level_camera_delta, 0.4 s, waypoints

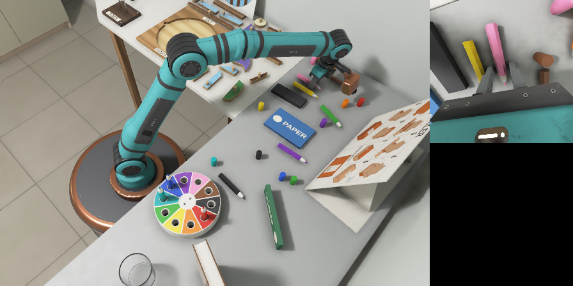R 411 1006 950, -10 99 10, 70 0 72, 34. Base. Camera 1027, -1 84 54, 100 1 0

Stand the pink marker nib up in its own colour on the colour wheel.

R500505500500500499500 B500500500
